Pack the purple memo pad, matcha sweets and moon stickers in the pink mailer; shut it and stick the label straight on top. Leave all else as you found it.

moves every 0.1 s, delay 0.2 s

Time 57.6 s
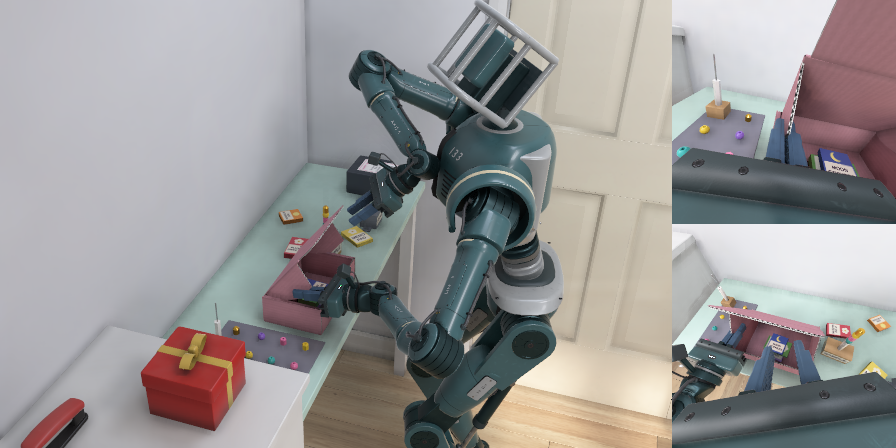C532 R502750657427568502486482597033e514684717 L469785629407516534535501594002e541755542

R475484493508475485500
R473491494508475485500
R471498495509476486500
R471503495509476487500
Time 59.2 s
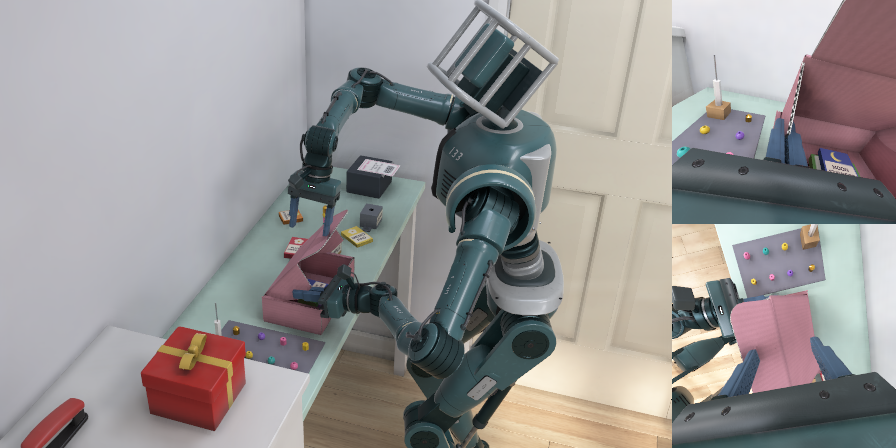C532 R478755647486598486406491533071e510698725 L469785629407515534535501594002e542755542

R504522499
R501522500500500500497
R498522501
R494521503501500501486
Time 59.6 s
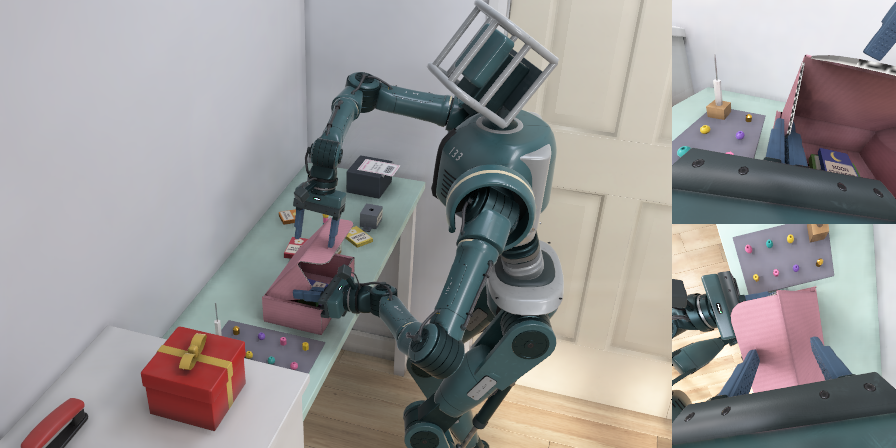C532 R481762646486598486406492533071e509701725 L469785629407515534535501594002e542755542

R492520503
R491519503500500501486
R490517503e499506499
R492518504
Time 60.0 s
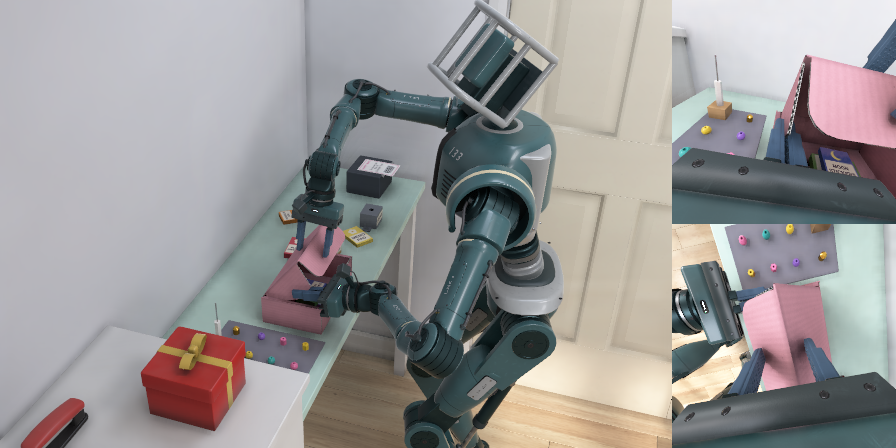C532 R479770647486598486406492533052e508705725 L469785629407516533534502594002e541755542

R493515503
hold
R499507501
hold
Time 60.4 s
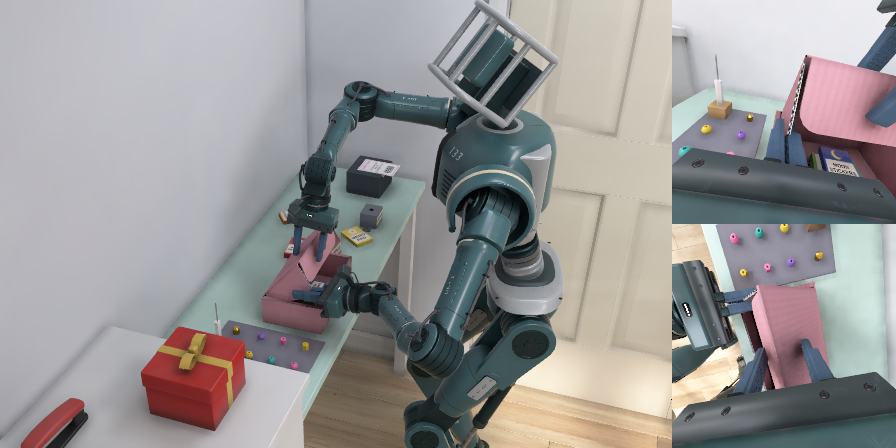C532 R476773647486598486406491533047e508707725 L469785629407516533534502594002e541755542

hold
L500499501501500500514
hold
hold
L500501499
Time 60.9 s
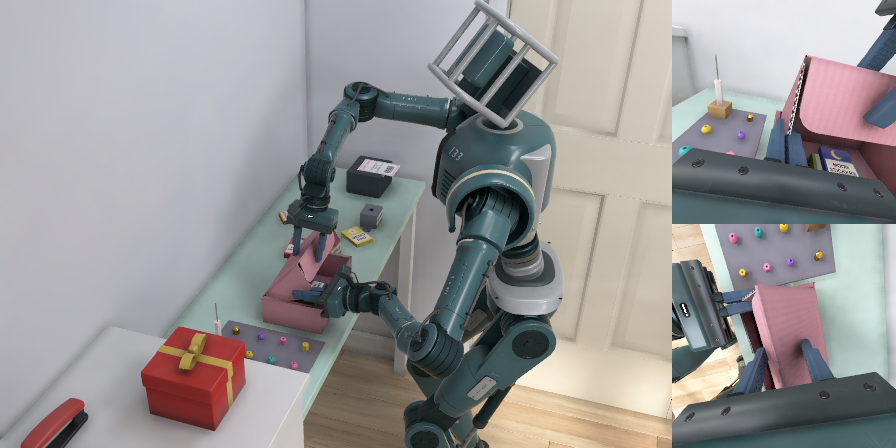C532 R476774647486598486406491533048e508707725 L469785629407515533534501594005e541755542

L503500498
L510499496
L520497491
L531495484
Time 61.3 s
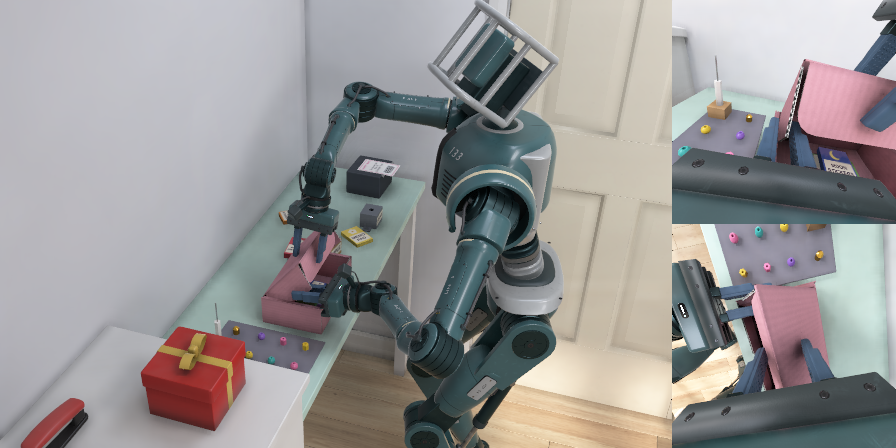C532 R476774647485598486406491533048e508707725 L470785629407515533534501594016e542755542

L527492474
L511490463
R500505501501500501500 L498491462
R502508500503500505500 L495494472
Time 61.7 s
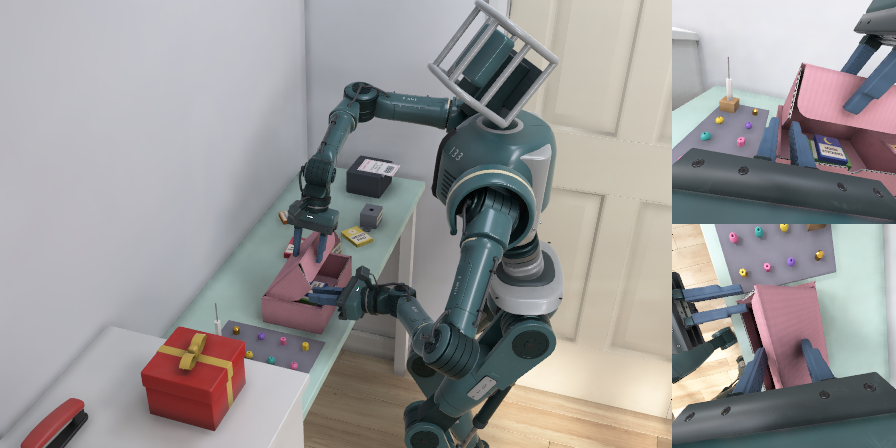C532 R476774647485598486406491533048e508707725 L480783623407516533534501594016e549749536

R505512499504500509500 L497497484
R507515498505500514500 L498499493
R508517498506500517500 L499500498
R507519498507500518500
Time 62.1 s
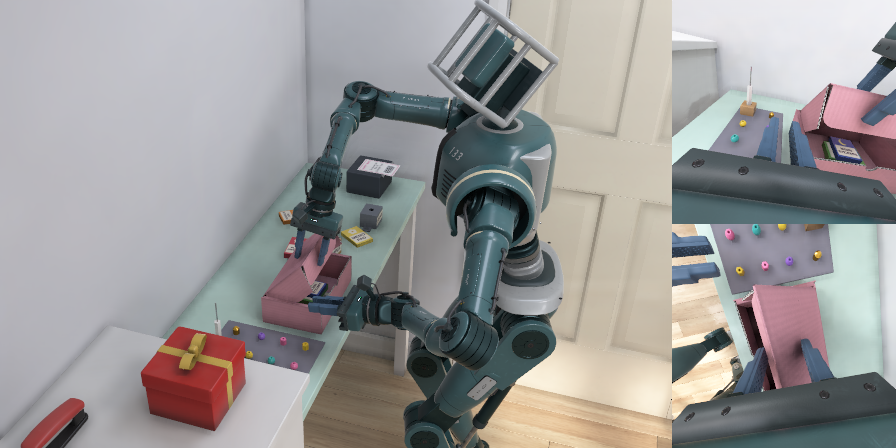C532 R477776647478597489407483532047e508706723 L480780611407515533534501594016e554738529

R506519498507500517500
R505519499506500518500
R504517499505500516500e500503476
R503514499504500512500
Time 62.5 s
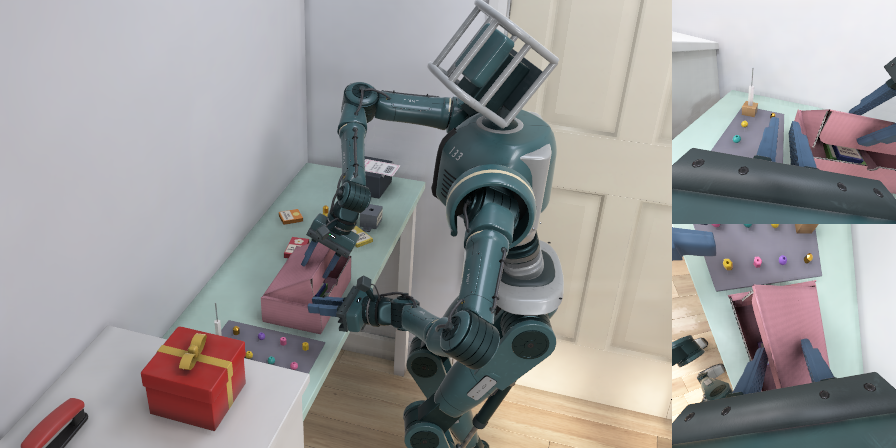C532 R481783646455589498415457530048e508705716 L479780610407515533534501594016e554737529

R502508499501500503500
R502502499497500491500
R502498499494500481500
R502497500492500476500
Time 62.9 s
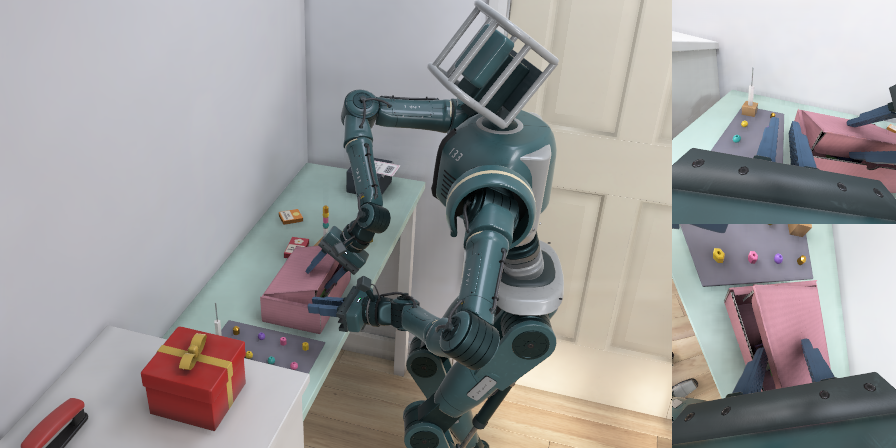C532 R482788646440580503423442527048e508706709 L479780610407515533534501594016e554737529

R502497499491500475503
R502497499490500476500
R504497498491500477516e500512516
R506499498493500480500e501511512
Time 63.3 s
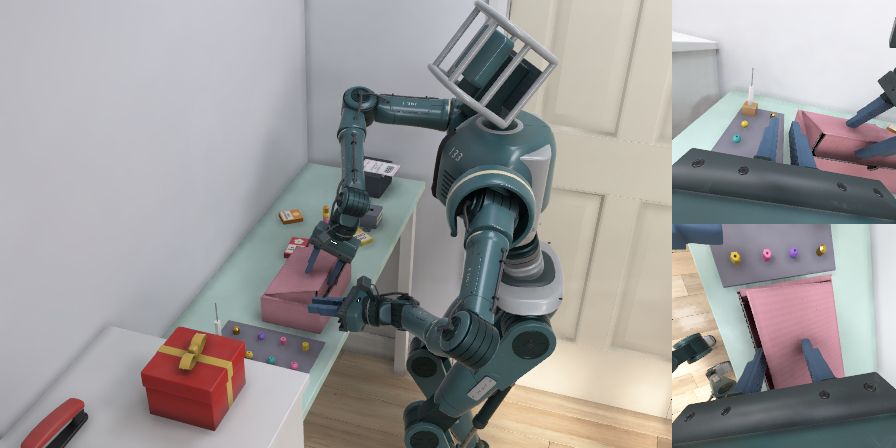C532 R483786645466594494410470532049e508708718 L479780610407515533534501594016e554737529

R507501497494500484515 Le498498499
R509504497495500488500
R507506497497500492500
R506512498
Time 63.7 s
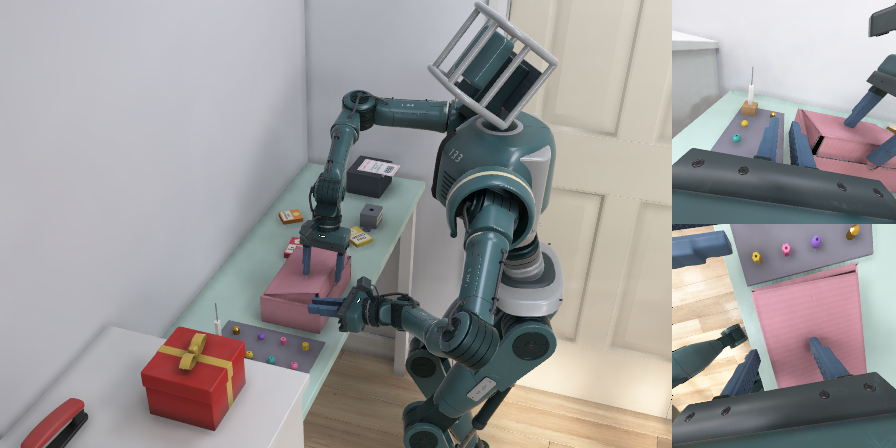C532 R485786644494599484406499533074e508713723 L479780610407516533534501594016e554737529

R503512499
R502511500
R501509500
R501509500
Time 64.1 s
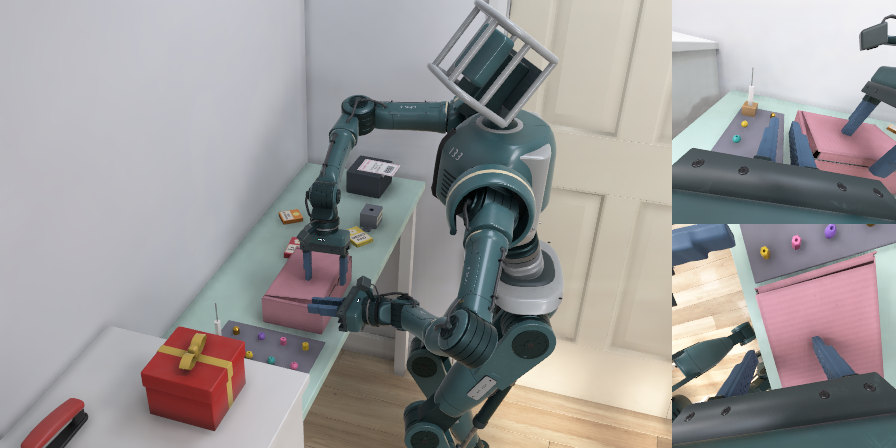C532 R487789644500598482406507533076e508716723 L479780610407515533534501594016e553737529

R501507500
hold
hold
R501497500
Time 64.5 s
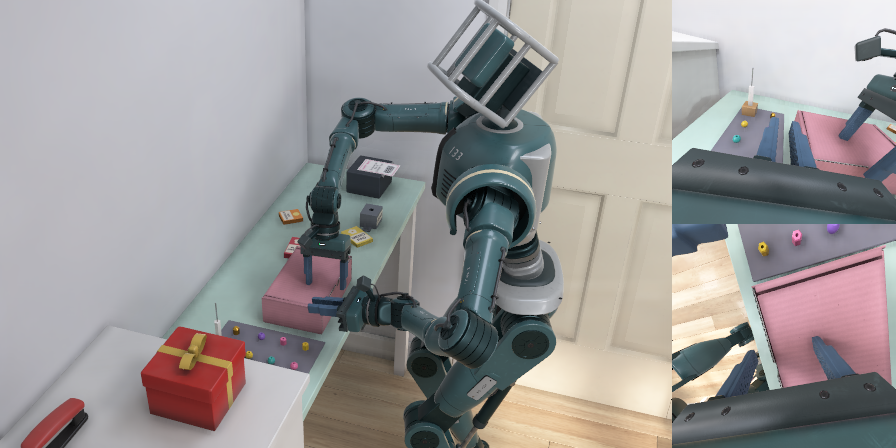C532 R487791644500598481406506533076e508717723 L479780610407515533534501594016e553737529

R501490500
R500480500
R499473503
R500473516
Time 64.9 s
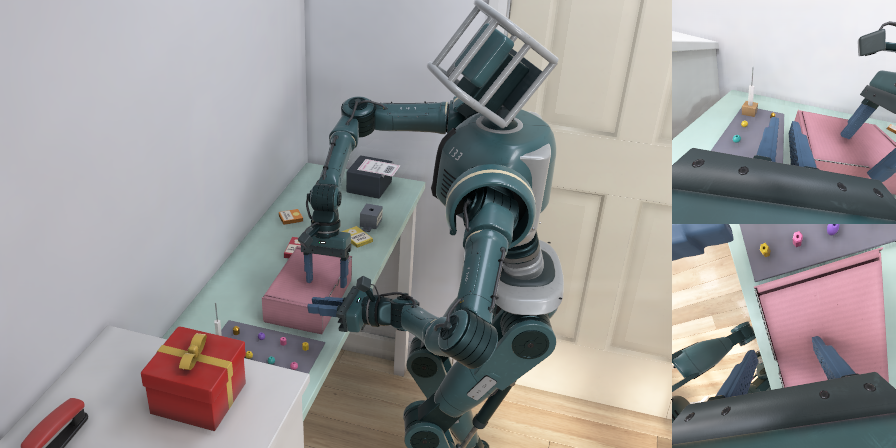C532 R487789644500598482406507533076e508717723 L479780610407515533534501594016e553737529

R500476530
R502486537
R504494537e510492534
R505503527
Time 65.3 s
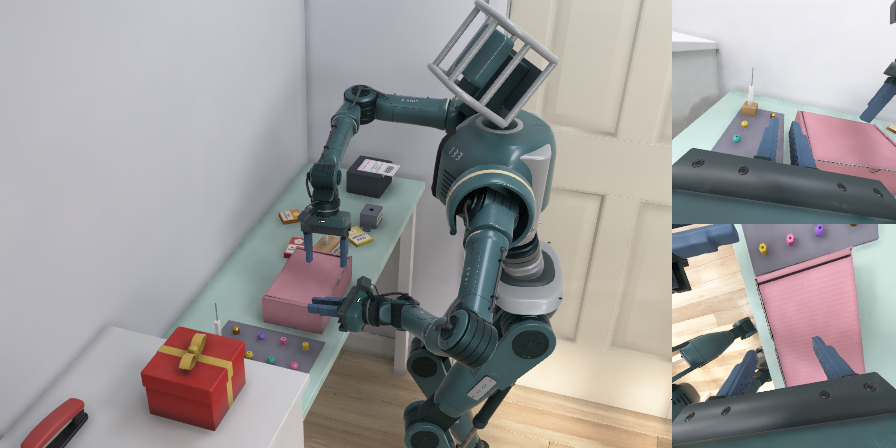C532 R487778652500598481406507533076e509711730 L479780610407515533534501594016e553737529

R505506515
R504506506
R501503502
hold
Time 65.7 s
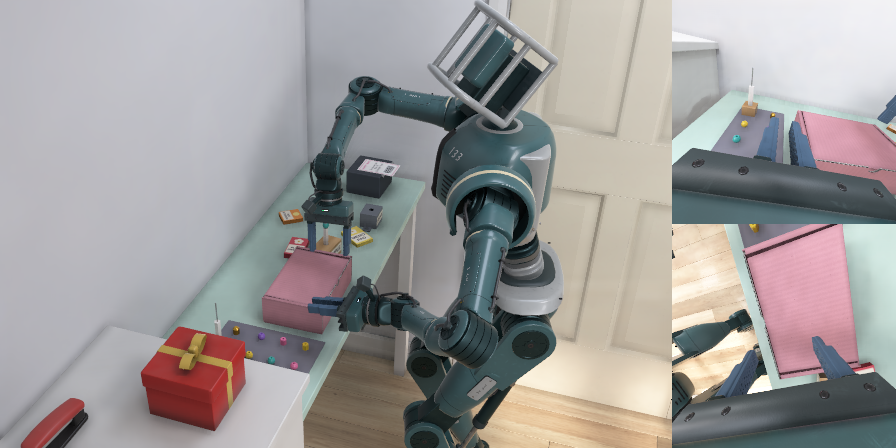C532 R489779662500598481406507533076e512710741 L479780610407515533534501594016e553737529

hold
hold
B498503495
B495509488
B490515479
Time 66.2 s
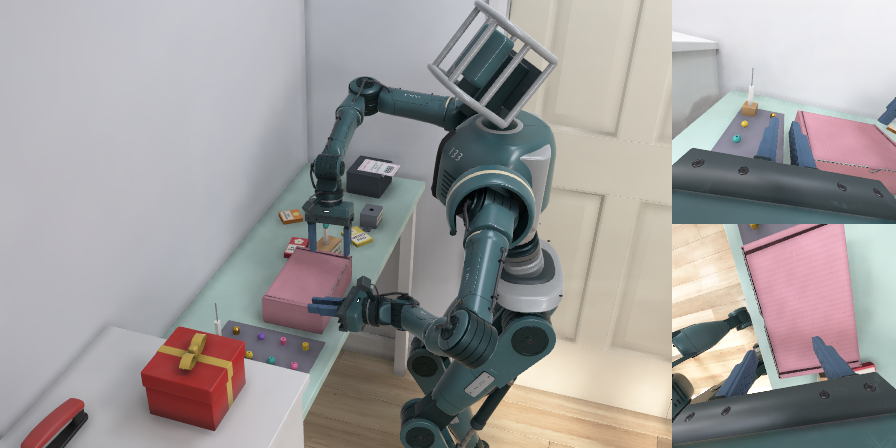C532 R489780662501598481406507533076e512710742 L479780610407515533534501594016e553737529

B486521471
B483526463
B481531457
B479534453
